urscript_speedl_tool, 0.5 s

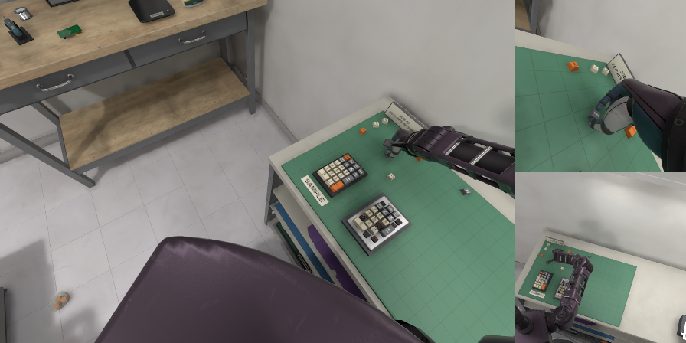R 413 565 364, 0 100 0, 37 0 93, 9, tips 13 24 104, 13 55 105, 5 37 62, -8 34 56, -18 33 50. Base. Camera 588, 0 89 46, 100 0 0

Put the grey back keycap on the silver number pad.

speedl(in_tool([-0.001, -0.001, 0.002, 0.00, 0.00, 0.00]), a=5)
rq_move(255)
set_thumb([0.000, 0.011, -0.004])
set_index([0.002, -0.011, -0.003])
set_middle([0.000, 0.000, -0.006])
set_ring([0.000, 0.000, -0.006])
set_little([0.002, 0.000, -0.004])
set_base([0.000, 0.000, 0.000])
